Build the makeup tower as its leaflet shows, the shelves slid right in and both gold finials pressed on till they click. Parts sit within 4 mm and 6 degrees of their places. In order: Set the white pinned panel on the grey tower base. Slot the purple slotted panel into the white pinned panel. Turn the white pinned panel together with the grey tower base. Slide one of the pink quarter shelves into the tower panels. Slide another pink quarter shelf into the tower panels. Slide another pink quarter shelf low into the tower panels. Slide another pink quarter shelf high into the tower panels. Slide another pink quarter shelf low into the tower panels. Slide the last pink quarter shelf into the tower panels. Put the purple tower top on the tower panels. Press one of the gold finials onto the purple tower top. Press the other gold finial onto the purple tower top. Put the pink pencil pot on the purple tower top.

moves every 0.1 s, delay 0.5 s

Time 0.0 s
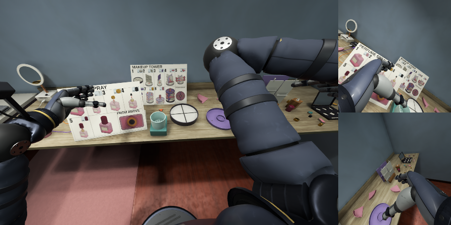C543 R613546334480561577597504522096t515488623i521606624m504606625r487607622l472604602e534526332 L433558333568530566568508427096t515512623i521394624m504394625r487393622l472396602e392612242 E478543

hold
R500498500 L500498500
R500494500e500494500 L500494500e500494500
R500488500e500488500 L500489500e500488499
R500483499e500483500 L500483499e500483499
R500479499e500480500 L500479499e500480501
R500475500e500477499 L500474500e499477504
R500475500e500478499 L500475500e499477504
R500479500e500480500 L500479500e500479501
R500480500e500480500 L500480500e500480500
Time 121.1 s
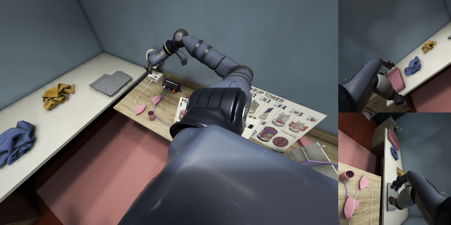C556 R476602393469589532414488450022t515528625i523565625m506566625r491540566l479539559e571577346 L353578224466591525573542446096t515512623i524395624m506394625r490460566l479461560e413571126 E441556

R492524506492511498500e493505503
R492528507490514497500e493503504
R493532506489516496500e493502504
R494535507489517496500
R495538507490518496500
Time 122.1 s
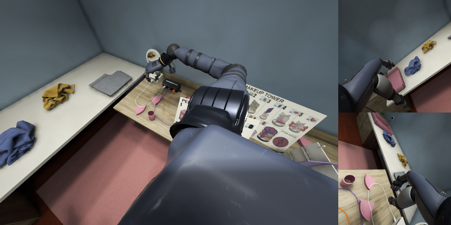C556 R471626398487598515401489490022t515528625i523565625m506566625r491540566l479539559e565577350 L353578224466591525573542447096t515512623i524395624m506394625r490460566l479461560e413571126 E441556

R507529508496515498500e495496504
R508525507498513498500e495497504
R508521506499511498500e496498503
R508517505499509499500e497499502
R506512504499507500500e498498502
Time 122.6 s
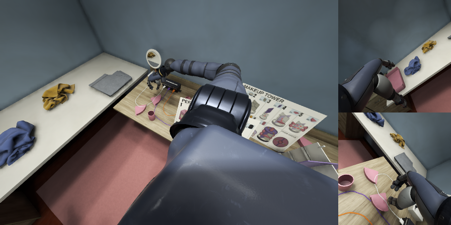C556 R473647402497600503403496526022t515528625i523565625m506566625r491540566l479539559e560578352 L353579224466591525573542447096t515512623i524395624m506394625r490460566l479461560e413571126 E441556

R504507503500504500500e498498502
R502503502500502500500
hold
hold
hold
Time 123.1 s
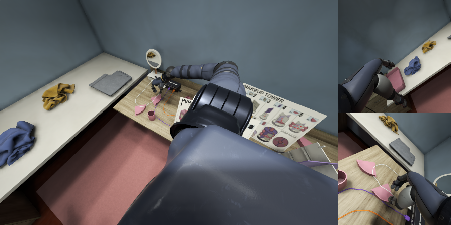C556 R477658405500600500410500544022t515528625i523565625m506566625r491540566l479539559e558577354 L353578224466591525573542446096t515512623i524395624m506394625r490460566l479461560e413571126 E441556

R501511499t500499500i500502500m500501500
R501523499500499499500
R500529499
R500528500
R500522500
R500514500
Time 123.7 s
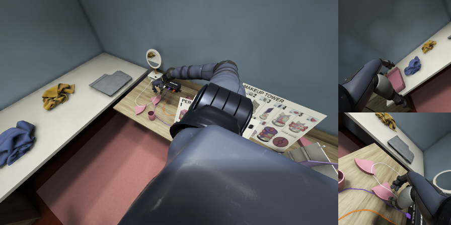C556 R477659405500600500411500546022t515528625i523565625m506566625r491540566l479539559e558578354 L353579224466591525573542446096t515512623i524395624m506394625r490460566l479461560e413571126 E441556

R500506500
hold
R500500500
hold
hold
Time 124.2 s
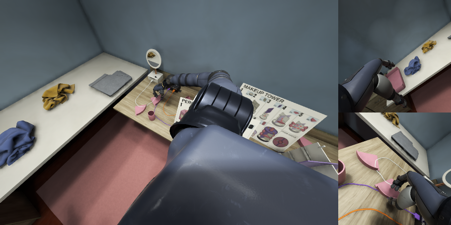C556 R478673405500600500411501545025t515527625i523567625m506567625r491540566l479539559e554588351 L353579224466591525573542446096t515512623i524395624m506394625r490460566l479461560e413571126 E441556

R500507500501501500500
R500515500
R500517500
R500516500
R500514500500501501500
R500511500
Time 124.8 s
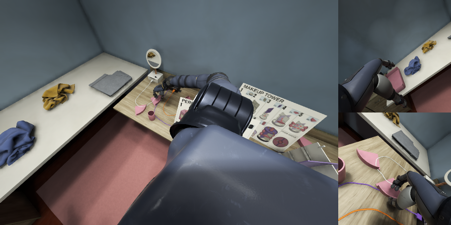C556 R477675405500600500411500546025t514527625i523567625m506567625r491540566l479539559e553589351 L353578224466591525573542446096t515512623i524395624m506394625r490460566l479461560e413571126 E441556

R501506500500500500500
hold
R500500500
hold
Rt500505500i500496500m500496500
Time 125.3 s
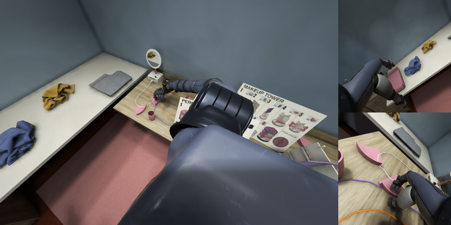C556 R477683405500600500411500547025t515527625i523567625m506567625r491540566l479539559e549595348 L353579224466591525573542446096t515512623i524395624m506394625r490460566l479461560e413571126 E441556

Rt500506500i500495500m500495500
Rt500506500i500495500m500495500
Rt500506500i500495500m500495500
Rt500505500i500495500m500495500
Rt500505500i500495500m500495500
Rt500505500i500495500m500494500
Rt500505500i500495500m500495500
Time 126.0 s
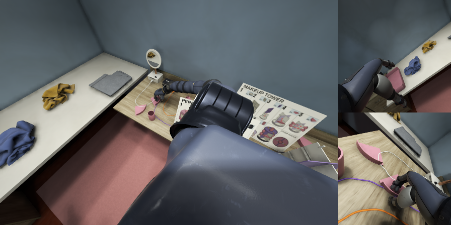C556 R478684405500600500411500546016t515531625i523563625m506563626r491540566l479539559e549596348 L353579224466591525573542446096t515512623i524395624m506394625r490460566l479461560e413571126 E441556

R500498500t500505500i500494500m500494500
R501490500502500503500t501506498i500498499m500498498
R501480499503500506500t501513495i499496497m500495496r500500498l500501498
R501473499503500506500t502520492i498493496m499492495r500500497l501500497
R500470499503500505500t502519492i498491496m499490495l501500497
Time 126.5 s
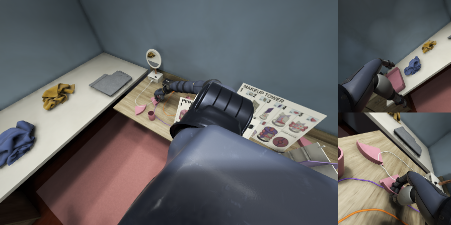C556 R478684405500600500411500546002t515538625i523556626m506555626r491540566l479539559e549596348 L353579224466591525573542446096t515512623i524395624m506394625r490460566l479461560e413571126 E441556

R497465497502500504500r499500497l501500497
R493460493502500503500r499500497
R487460487504500503500l500500498
R480461481505500505500r500501497l500500498
R476462478506500506500
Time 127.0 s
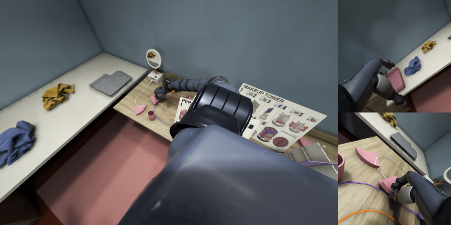C556 R477674405493600505412491546000t515541624i524555625m506555626r491540563l479539557e557588349 L353578224466591525573542446096t515512623i524395624m506394625r490460566l479461560e413571126 E441556

R476462478506501505500r500501497l500501498
R478462479506501505500
R478462480506501505500
R478462479505501505500r500501498l500501499
R478462478505500505500
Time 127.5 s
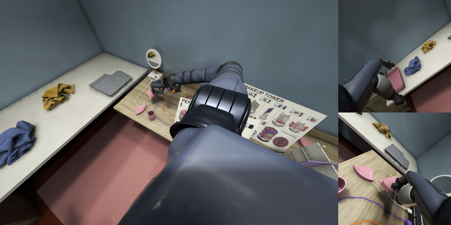C556 R470653399485598512413481545000t515541624i524555625m506555626r490541559l479539554e564576351 L353579224466591525573542446096t515512623i524395624m506394625r490460566l479461560e413571126 E441556

R479463477504500504500
R480464478504500504500
R482468481503500504500
R485475484503500503500
R490482488
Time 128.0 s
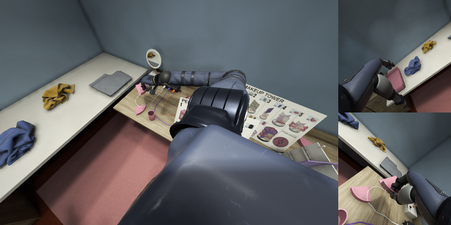C556 R456630386475594524416467543000t515541624i524554625m506555626r490542556l478541551e567584345 L353578224466591525573542446096t515512623i524395624m506394625r490460566l479461560e413571126 E441556

R494488493501500501500
R497494497
R499499499
hold
hold
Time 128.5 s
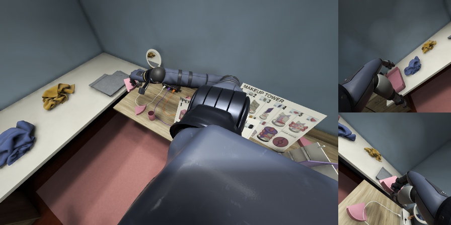C556 R448615377470591530418460541000t515541624i524554625m506555626r490542556l478541551e562589346 L353579224466591525573542447096t515512623i524395624m506394625r490460566l479461560e413571126 E441556

hold
B500500497
B500500493
B500500487
B500500481
B500500475
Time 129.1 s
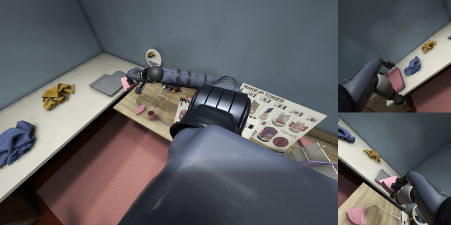C556 R447613376470590530419459541000t515541624i524554625m506555626r490542556l478541551e561589346 L353579224466591525573542446096t515512623i524395624m506394625r490460566l479461560e413571126 E441556

R501500500 L500500501 B500500470
B500500466
B500500461
Rt502517493m500489494r500501500l500501499 B500500456
R501500501 L501499501 B500500452
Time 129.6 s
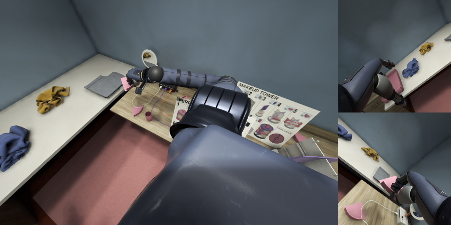C556 R447613376470590530419459541000t515541624i524554625m506555626r490542556l478541551e561589346 L353579224466591525573542446096t515512623i524395624m506394625r490460566l479461560e413571126 E441556

B500500448
B500500443
B500500439
R501499500 B500500435
L500500500 B500500432
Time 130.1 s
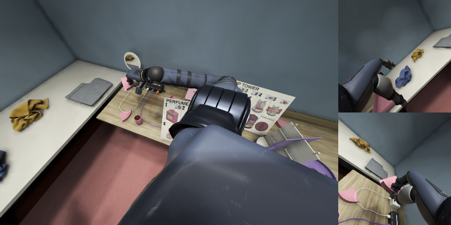C556 R447613376470590530419459541000t515541624i524554625m507555625r490543556l478542551e562589346 L353578224466591525573542447096t515512623i524395624m506394625r490460566l479461560e413572127 E441556

B500500429
B500500426
B500500423
R501500500 B500500421
L501500501 B500500420
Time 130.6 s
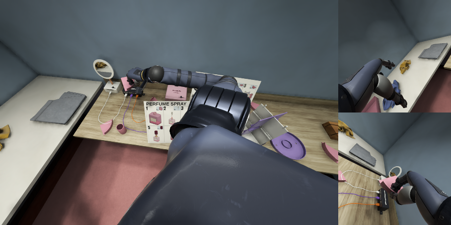C556 R447613376470590530419459541000t515541624i524554625m507555625r490543556l478542550e562589346 L353578224466591525573542446096t515512623i524395624m506394625r490460566l479461560e413572127 E441556

B500500418
R500500500500501500500 B500500416
B500500415
B500500414
B500500414
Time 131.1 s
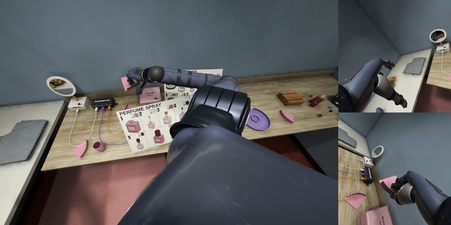C556 R447613376470590530419459541000t515541624i524554625m507555625r490543556l478542550e562589346 L353578224466591525573542446096t515512623i524395624m506394625r490460566l479461560e413572127 E441556

B500500414
B500500415
B500500416
B500500417
B500500418
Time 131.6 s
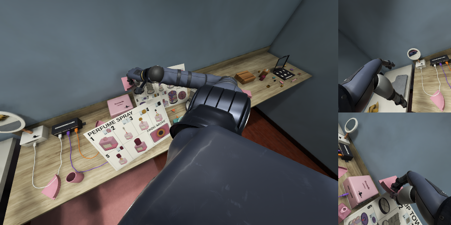C556 R447613376470591530419459542000t515541624i524554625m507555625r490543556l478542550e562589346 L353579224466591525573542446096t515512623i524395624m506394625r490460566l479461560e413572127 E441556

B500500420
B500500422
L500500499 B500500425
B500500428
R500499499 B500500431
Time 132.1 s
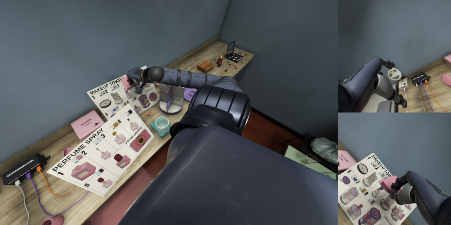C556 R447613376470591530419459542000t515541624i524554625m507555625r490543556l478542550e562589346 L353579224466591525573542446096t515512623i524395624m506394625r490460566l479461560e413572127 E441556

B500500434
B500500438
B500500442
B500500446
B500500450
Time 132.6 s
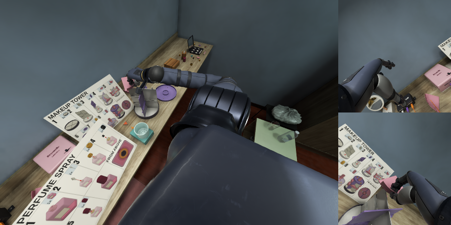C556 R447613376470591530419459542000t515541624i524554625m507555625r490543556l478542550e562589346 L353579224466591525573542446096t515512623i524395624m506394625r490460566l479461560e413572127 E441556

L500500499 B500500454
B500500459
R499500499 B500500464
L500499499 B500500470
B500500475
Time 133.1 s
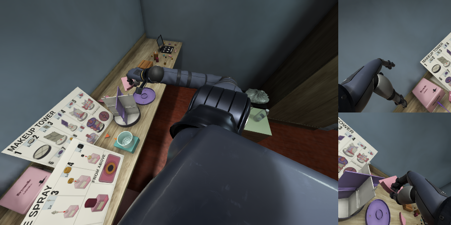C556 R447613376470591530419459542000t515541624i524554625m507555625r490543556l478542550e559589347 L353579224466591525573542446096t515512623i524395624m506394625r490460566l479461560e415572125 E441556

L500500499 B500500480
B500500484
R499499500500499500500 L500500499 B500500490
hold
hold
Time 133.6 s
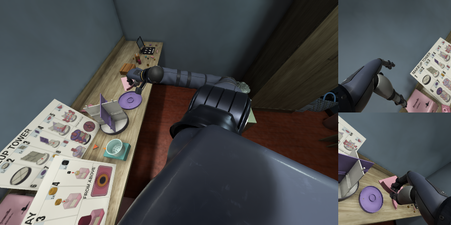C556 R447613376470591530419459542000t515541624i524554625m507555625r490543556l478542550e560590346 L353578224466591525573542446096t515512623i524395624m506394625r490460566l479461560e414572126 E441556

R500500499
Rt503518493i498492497m498489494
hold
hold
R495504491499500499500
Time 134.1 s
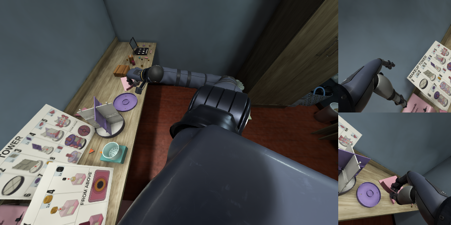C556 R447613376470591530419459541000t515541624i524554625m507555625r490543556l478542550e561589346 L353579224466591525573542446096t515512623i524395624m506394625r490460566l479461560e413572126 E441556

R488508480497501497500
R482511470496501496500
R479514464495501496500
R480516460494501495500
R481516459494501495500
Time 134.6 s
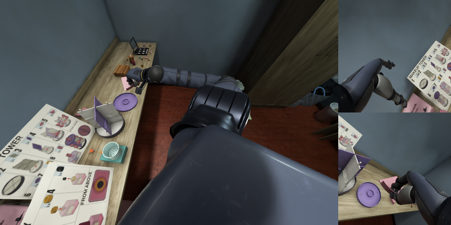C556 R446614374470591529418460542000t515541624i524555625m506554625r490543556l478542550e560590346 L353578224466591525573542446096t515512623i524395624m506394625r490460566l479461560e413572126 E441556

R483515457495501496500
R485515456495500496500
R486515456494500495500
R487516457494501495500
R490525466496501496500
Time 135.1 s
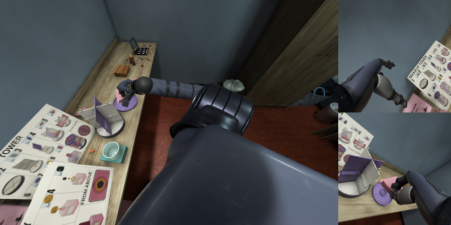C556 R436622354479596521416472547000t515541624i524555625m506554625r490543556l478542550e544605342 L353579224466591525573542446096t515512623i524395624m506394625r490460566l479461560e413572127 E441556

R493535478498500498500
R492538491498500499500
R489535501499500500500e499505493
R486529506
R485522508
